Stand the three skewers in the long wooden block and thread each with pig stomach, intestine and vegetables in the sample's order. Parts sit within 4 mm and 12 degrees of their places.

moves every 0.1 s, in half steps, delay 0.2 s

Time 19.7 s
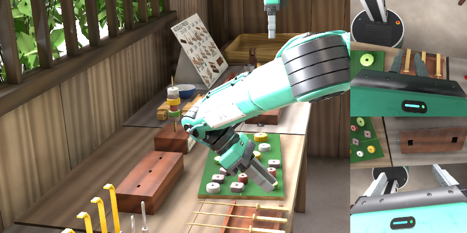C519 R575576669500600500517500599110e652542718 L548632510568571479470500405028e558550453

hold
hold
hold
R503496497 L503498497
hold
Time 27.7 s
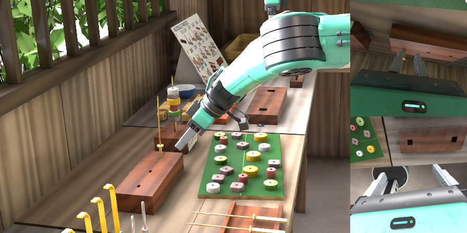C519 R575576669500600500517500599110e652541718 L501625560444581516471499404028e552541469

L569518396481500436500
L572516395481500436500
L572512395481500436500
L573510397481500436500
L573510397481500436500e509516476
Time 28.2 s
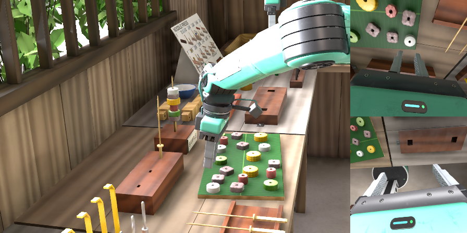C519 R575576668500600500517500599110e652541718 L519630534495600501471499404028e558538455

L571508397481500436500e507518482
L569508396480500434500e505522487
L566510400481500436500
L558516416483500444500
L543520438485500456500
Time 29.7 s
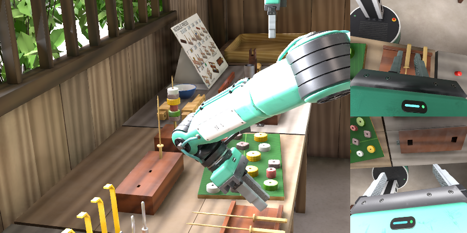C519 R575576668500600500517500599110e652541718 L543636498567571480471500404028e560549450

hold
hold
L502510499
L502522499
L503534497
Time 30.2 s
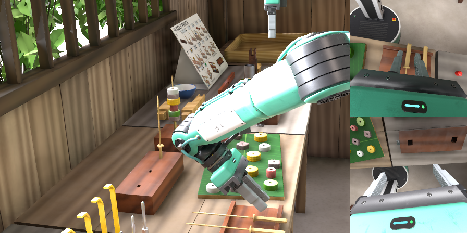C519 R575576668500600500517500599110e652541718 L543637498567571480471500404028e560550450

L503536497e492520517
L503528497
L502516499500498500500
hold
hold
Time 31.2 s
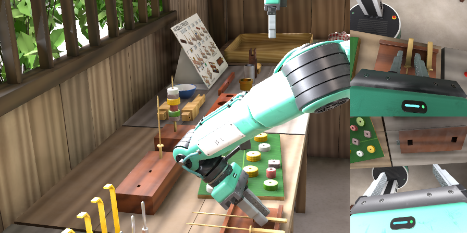C519 R575576668500600500517500599110e652541718 L543645498568571480472500404028e559554452

hold
hold
L502500499500500500472
hold
hold
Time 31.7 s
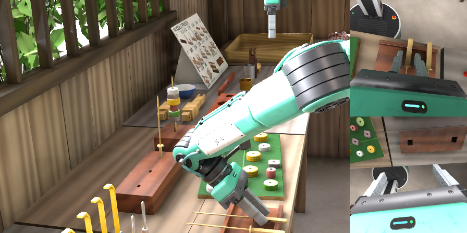C519 R575576668500600500517500599110e652541718 L543645498568571480472500404026e559554452

L502498499
L502488499
L502474499
L497456503502500504500
L488440512502500510500
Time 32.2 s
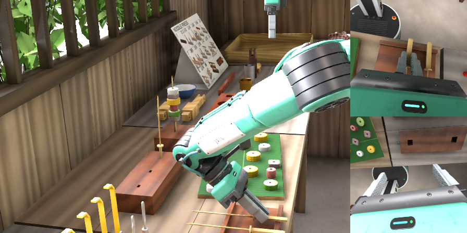C519 R575576668500600500517500599110e652541718 L543643498568571480472500404011e559553451

L467440529506500524500e503452497
L446456552513500540500
L429474568516500552500
L420480576518500557500
L414482578518500562500e497470512
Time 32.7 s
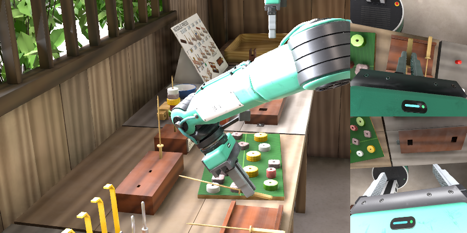C519 R575576668500600500517500599110e652541718 L532631508547587486472500404011e560543450

L414480578519500564500e497472512
L412480579520500566500e493480518
L412478579521500563500e493486518
L412476579521500563500
L412474579519500564500
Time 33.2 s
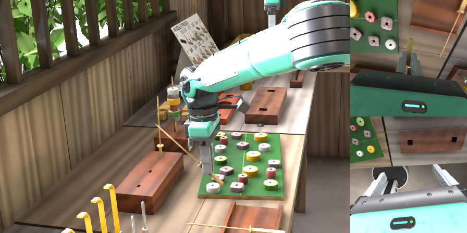C519 R575576668500600500517500599110e652541718 L509626529493600502472500404011e559536454

L411476576519500564500
L407480573519502564500e484516538
L416490558517502554500e483532536
L430502541514500542500e486540528
L449508522510500528500e491536519
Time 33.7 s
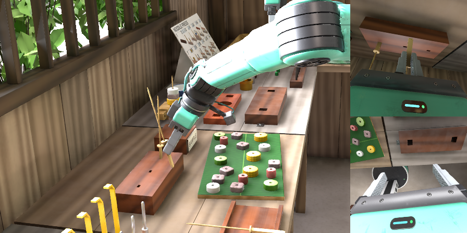C519 R575576669500600500517500599110e652541718 L486621548443581517471499404011e555539462

L471510508505500517500
L485506500
L496504500
L501504497
hold
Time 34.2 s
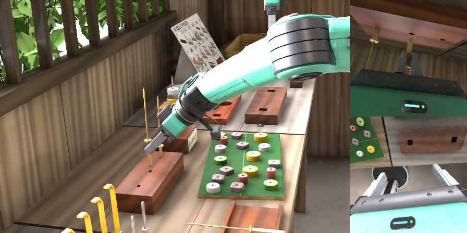C519 R575576668500600500517500599110e652542718 L478622551432571520471500404011e554544465

hold
hold
hold
hold
L501498497
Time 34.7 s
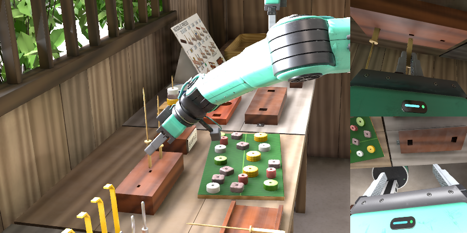C519 R575576668500600500517500599110e652542718 L478623551433571520471500404011e554544464

hold
hold
L501504497
L500508496
L501510497
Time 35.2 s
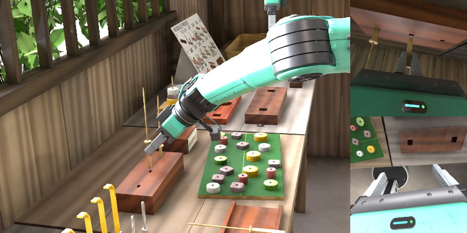C519 R575576668500600500517500599110e652542718 L478623551433571520472500404011e554545464

L503510497
L504510498
L501512497
L502518499
L503524497
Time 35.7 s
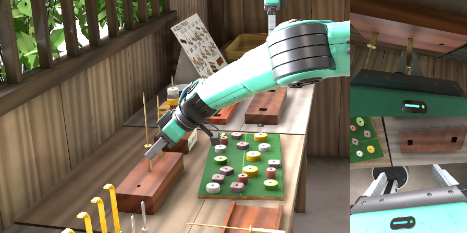C519 R575576668500600500517500599110e652542718 L477626551432571520471500404011e553547465

L501524497
L501524497
L501520497
L501514497e500508504
Re496500500 L503508497e496504506
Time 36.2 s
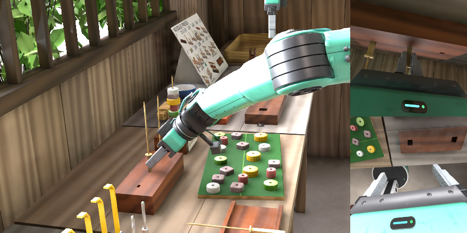C519 R575576668500600500517500599110e652542718 L477633551433571520471500404011e553552465

L503506497e497502508
hold
hold
L501500497
hold
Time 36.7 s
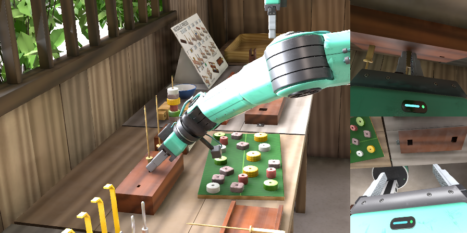C519 R575576669500600500517500599110e652543718 L478634551432571520471500404011e553552466

hold
L501500497500500500517
hold
hold
hold
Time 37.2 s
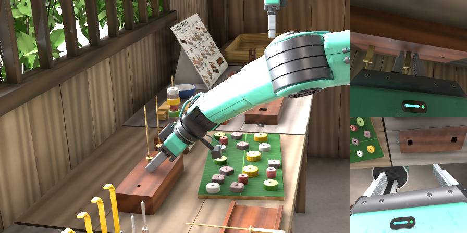C519 R575576668500600500517500599110e652543718 L478635551432571520471500404028e553552466

L504494498
L515484496
L532472488
L555456476500500496500
L575450461497500488500e521448452
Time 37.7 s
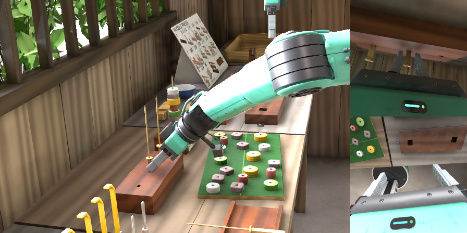C519 R575576669500600500517500599110e652543718 L481632550432571520471500404028e554550463

L582468438491500469500e525434452
L584494418484500448500e526438458
R501498497 L584512403479500435500
L583516399479500431500
L584520396478500429500
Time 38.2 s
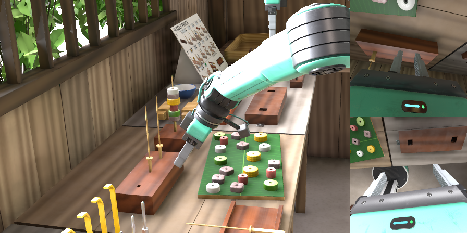C519 R575576668500600500517500599110e652543718 L501627533459590512471499404028e561537451

L586516396479500426500
L588512397479500426500e506514484
L586510397479500426500e501516493
L585510398477502427500e499532494
L582512402478502429500e498550494
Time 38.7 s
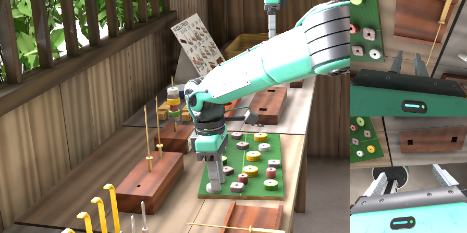C519 R575576668500600500517500599110e652543718 L523631506521598493471500404028e564538444

L569516413481500436500
L554520433484500448500
L535518459489500464500
L519512479494500481500
L509506492497500493500
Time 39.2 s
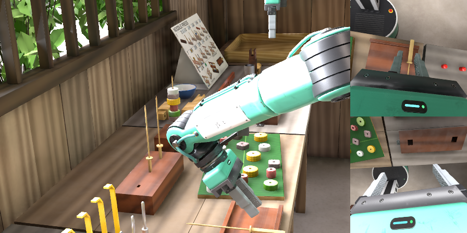C519 R575576668500600500517500599110e652543718 L538635487565573480471500404028e563548444

hold
hold
hold
hold
hold
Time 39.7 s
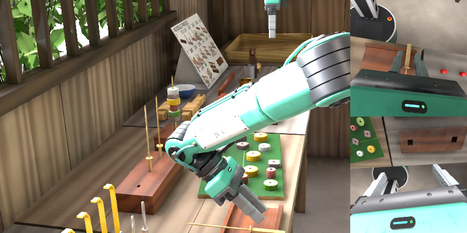C519 R575576668500600500517500599110e652543718 L539636486567571479471500404028e563549444

L500498500
hold
hold
hold
L504512498
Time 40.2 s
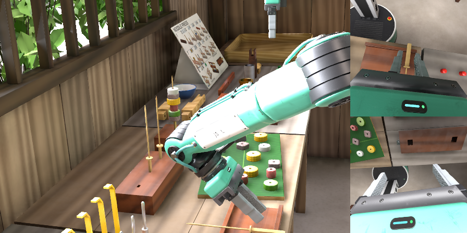C519 R575576668500600500517500599110e652543718 L539636486567571479471500404028e563549445

L505524496500498500500
L505534496
L503536497
L502528499
L502516499
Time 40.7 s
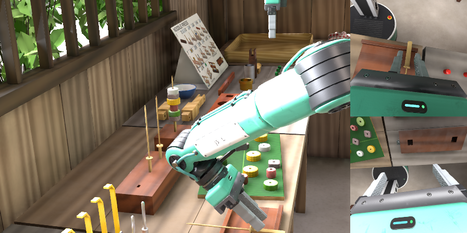C519 R575576668500600500517500599110e652543718 L539643486568571480471500404028e562553446

L502506499
hold
hold
L502498499500500500472
hold
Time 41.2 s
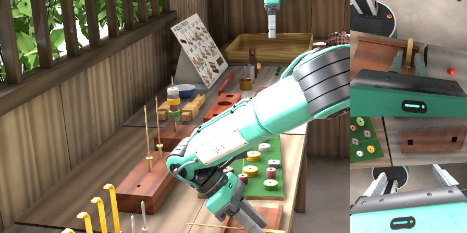C519 R575576668500600500517500599110e652543718 L539645486568571480471500404028e562555446

hold
hold
L502496499e495492509
L502480499e497488503
L498460501501500502500e501478493
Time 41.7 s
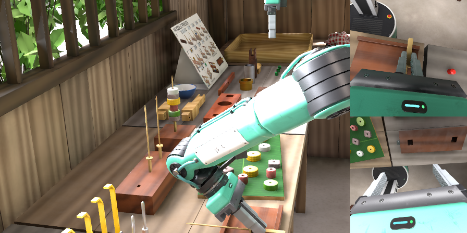C519 R575576668500600500517500599110e652542718 L540645486568571480471500404011e562554446

L487442510502500510500e505468491
L469434524507500521500
L441448545513500540500
L418468562518500557500
L402478571520500567500e504470498
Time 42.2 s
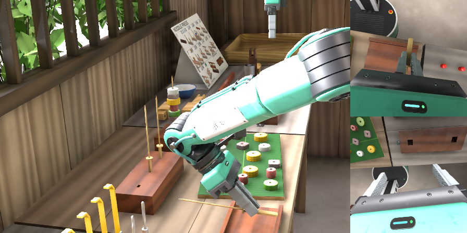C519 R575576668500600500517500599110e652543718 L533633491556581483471500404011e564545443

L398480572521500569500e501476502
L396478573522500571500e501480502
L395476576523500573500e501486502
L395472576523500573500e497490508
L395472576522500571500
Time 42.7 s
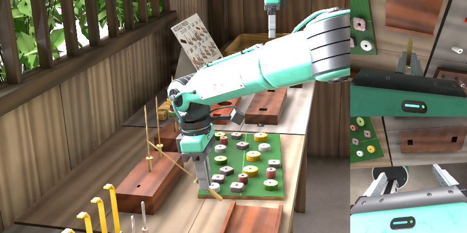C519 R575576668500600500517500599110e652543718 L506627510497600500471500404011e564539443

L392474573522500571500
L394478567521500569500
L407492553518500557500
L426504536514502542500e482540525
L452508521507500527500e487528521
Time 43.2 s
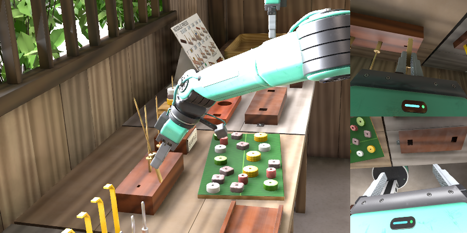C519 R575576668500600500517500599110e652543718 L478621528442580517472500404011e561542448

L475508507504500515500
L492508501
L499506498
hold
hold
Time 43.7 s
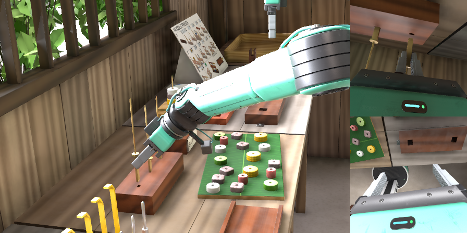C519 R575576668500600500517500599110e652543718 L471623531432571520471500404011e560547450

hold
L501504497
L501508497
L501510497
L503510497
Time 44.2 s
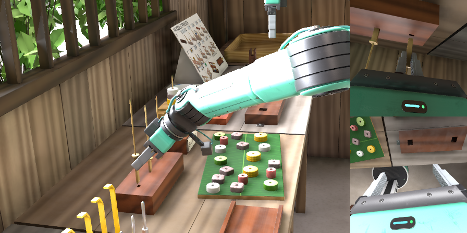C519 R575576668500600500517500599110e652543718 L471624531432571520471500404011e559548450

L504512498
L502514499
L502518499
L501522497
L501524497
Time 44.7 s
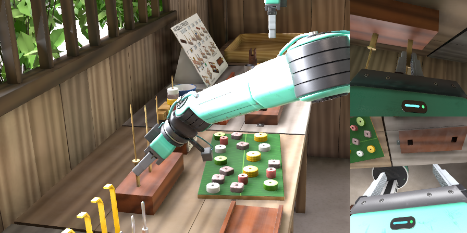C519 R575576668500600500517500599110e652543718 L471628531433571520471500404011e559550451

L502524499
L502518499
L502514499498500501500
L502510499e497502508
L502504499e497498508
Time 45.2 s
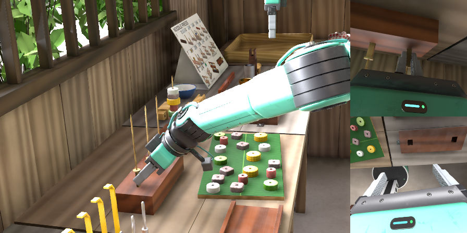C519 R575576668500600500517500599110e652543718 L471634530432571520471500404011e559554452

hold
hold
hold
hold
L501502497500500500531
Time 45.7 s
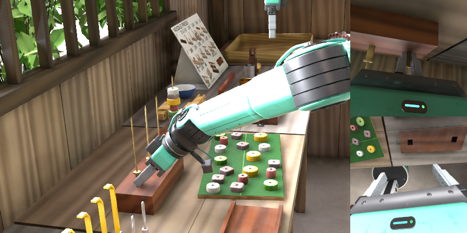C519 R575576668500600500517500599110e652542718 L471634531432571520471499404011e559554452

hold
hold
hold
L506494499
L517484495
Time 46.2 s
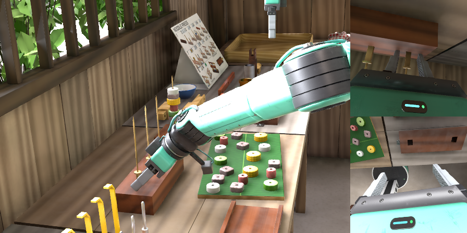C519 R575576668500600500517500599110e652542718 L471635530432571520471499404042e559554452

L531472491
L555456487496504502500
L577446491487514501500e523458462
L587460506469532505500e511448484
L590482527451550508500e497446512
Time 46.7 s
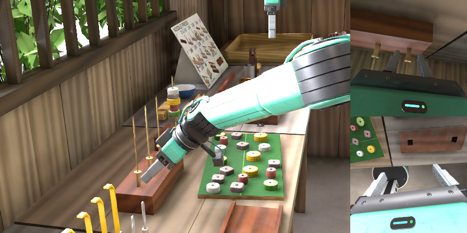C519 R575576668500600500517500599110e652543718 L482627529432571520467495406042e563549445

L587500541439562511500e487454530
L587508545434568509500e483474536
L583508545436570508500e483490536
L585508546436572508500e480488544
L585510546439572509500e479490546
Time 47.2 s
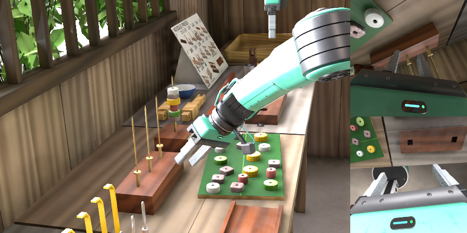C519 R575576668500600500517500599110e652543718 L504626539437575517428451450042e561540450

L583508547440572508500e478494551
L585510546440574506500e478490555
L585508546441574506500e479486561
L585506546441576506500e479482568
L584508544443576505500e481468582
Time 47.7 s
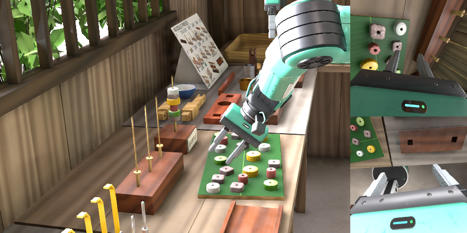C519 R575576668500600500517500599110e652543718 L526628551442580514427441533042e555536463

L583508545445578504500e484476583
L583508545445578504500e487480591
L582512543447578503500e493472605
L577514541450576504500
L565522535455568502500
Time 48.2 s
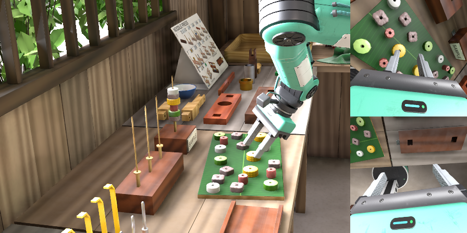C519 R575576668500600500517500599110e652543718 L547631564447584511476472593042e551529487

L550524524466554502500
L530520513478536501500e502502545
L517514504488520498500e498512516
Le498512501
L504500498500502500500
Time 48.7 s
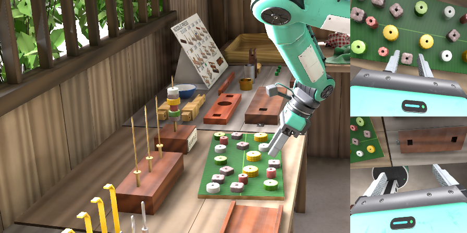C519 R575576668500600500517500599110e651543718 L559637570451587509519500598042e552527504

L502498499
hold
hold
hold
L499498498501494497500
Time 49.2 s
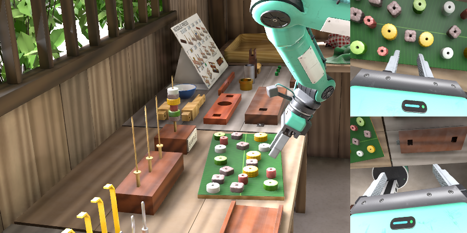C519 R575576668500600500517500599110e652543718 L559637570451587510520500598042e552527504

L497500499502486495500
L496500500503478492500
L493500499502470490500
L491500499502466490500
L491502499502464490500
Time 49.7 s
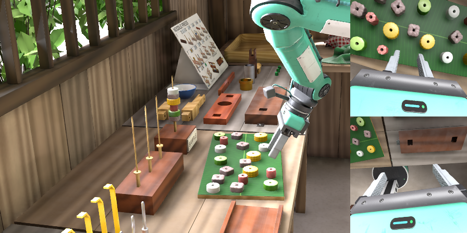C519 R575576668500600500517500599110e652543718 L558637570455589504505498600042e551528503

L491502499502464490500
L490500498501462493500
L490500498499462494500
L493500499499464494500
L493500499500464496500
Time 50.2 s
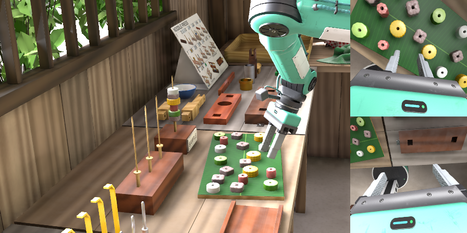C519 R575576668500600500517500599110e652543718 L555638570463592491471498596042e550532504

L491500499500464496500
L491500499498462496500
L491500499497462497500e500508515
L491498499496462500500
L491498499496464500500
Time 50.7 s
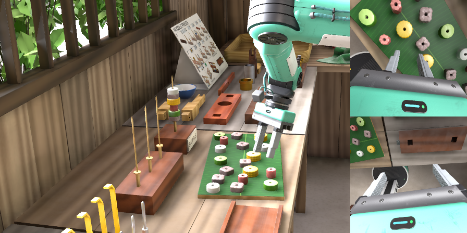C519 R575576668500600500517500599110e652543718 L552638570472594479441501581042e550536506

L491500499496464502500
L490500498494464502500
L490498498494462502500
L491498499494464502500
L491498499493464505500
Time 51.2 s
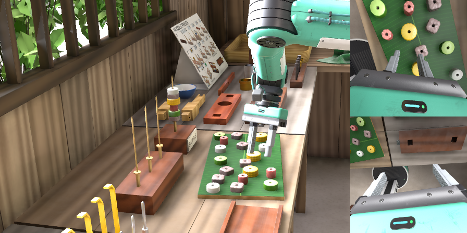C519 R575576668500600500517500599110e651543718 L549638571481592466417503556042e550539510

L491498499492464506500e503510527
L491500499492464506500e504510529
L491500499490466507500
L493504499492470506500
L495508498493476505500
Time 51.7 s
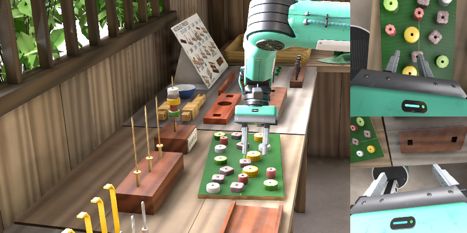C519 R575576668500600500517500599110e652543718 L547639571489588455404502526042e551541516

L497518497495486504500
L499526498497494503500
L501526497
L501520497
L503520497
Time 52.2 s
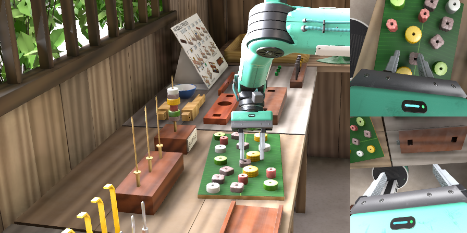C519 R575576668500600500517500599110e652542718 L546642571492586450401499514042e551546519

hold
hold
hold
L500506496
L498496496
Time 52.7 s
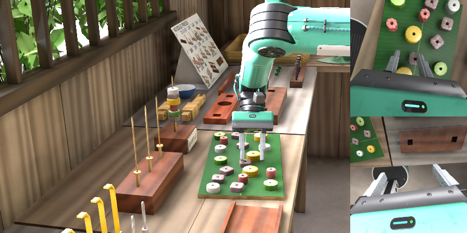C519 R576576668500600500517500599110e651543718 L546642571491586449401498514042e551546520

L486486497503500492500
L478480499e499492492
L480482500503498497500e499492494
L489490500503500497500e500498500
L496496500
